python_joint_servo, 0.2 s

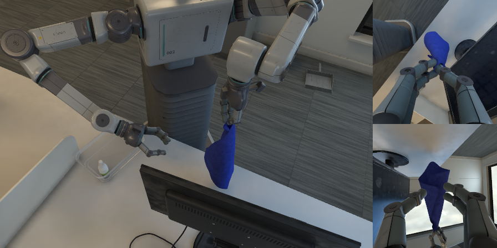R joints 57 93 -90 131 -3 15 -31, 453 -212 202, 46 79 -40, -86 50 0, 32, tips 0 -25 145, 12 25 146, -12 24 146. L joints 131 8 -114 64 -52 90 44, 558 -34 423, -1 -1 -100, 100 -8 0, 0, tips 0 8 146, 12 -4 148, -12 0 146. Torso joints 246. Camera 1004 -353 1080, -56 23 -79, 33 94 4
right.servo_j([0.993, 1.628, -1.568, 2.281, -0.047, 0.259, -0.549])
right.gripper.move(0.032)
right.move_thumb(0.000, -0.025, 0.145)
right.move_index(0.012, 0.025, 0.146)
right.move_middle(-0.012, 0.024, 0.146)
left.servo_j([2.289, 0.141, -1.987, 1.122, -0.905, 1.570, 0.772])
left.gripper.move(0.000)
left.move_thumb(0.000, 0.008, 0.146)
left.move_index(0.012, -0.004, 0.148)
left.move_middle(-0.012, 0.000, 0.146)
torso.move(0.246)

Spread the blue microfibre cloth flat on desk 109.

right.servo_j([0.991, 1.582, -1.548, 2.265, -0.087, 0.223, -0.490])
right.gripper.move(0.029)
right.move_thumb(0.000, -0.026, 0.145)
right.move_index(0.012, 0.025, 0.147)
right.move_middle(-0.012, 0.024, 0.147)
left.servo_j([2.297, 0.136, -2.002, 1.121, -0.891, 1.563, 0.905])
left.move_thumb(0.000, -0.012, 0.137)
left.move_index(0.012, 0.013, 0.140)
left.move_middle(-0.012, 0.010, 0.140)
